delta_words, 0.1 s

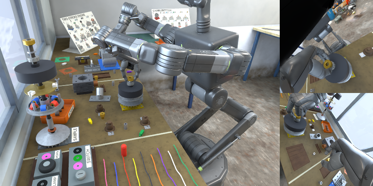R -111 350 1103, 0 100 0, -63 0 -78, 11, tips 15 28 124, 15 65 125, 6 43 74, -10 40 66, -21 39 59. L -39 407 854, 0 100 1, -93 0 -37, 25, tips 16 -26 124, 24 -66 125, 7 -66 125, -10 -43 56, -22 -42 51. Base. Camera 555, 1 50 87, 100 -1 0

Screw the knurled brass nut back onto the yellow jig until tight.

R right 0 open 1t500500500i500500500m500500500r500500500l500500500 L down 1 cw 29 close 15t501487497i499507498m500506498r500500500l500500500 B500500500
